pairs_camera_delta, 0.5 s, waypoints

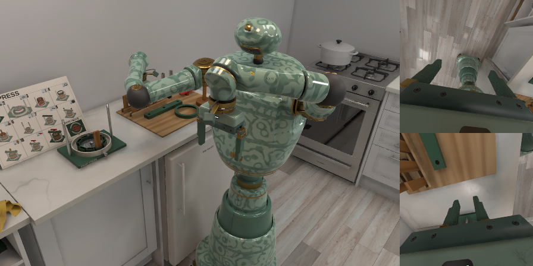R -284 -147 1645, -2 86 52, 74 36 -57, 32. L 53 40 926, -2 85 52, -79 -33 51, 110. Base. Camera 894, 2 -85 -52

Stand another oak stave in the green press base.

R: position x=+30 y=-103 z=+172 rotation rx=+0.3 ry=-0.4 rz=-0.2 | L: position x=+0 y=+0 z=+0 rotation rx=-0.1 ry=+0.0 rz=+0.0 | base forward=+0 left=+0 turn_left=+0.0
